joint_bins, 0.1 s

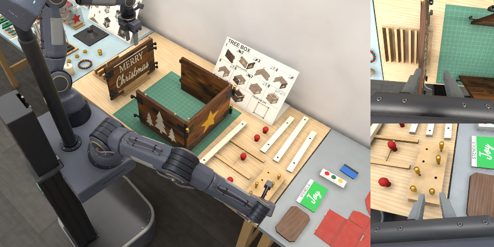R joints 74 54 15 52 21 59 -104, 410 -684 90, 57 24 -79, 39 -92 0, 30. L joints -7 22 -4 89 -20 72 18, 480 241 317, 0 0 -100, 13 -99 0, 46. Torso joints 587. Base. Camera -237 -948 1313, 43 48 -77, 75 -66 1

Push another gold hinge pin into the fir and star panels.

128 128 128 128 128 128 128 69 128 128 128 128 128 128 128 106 128 128 128 128
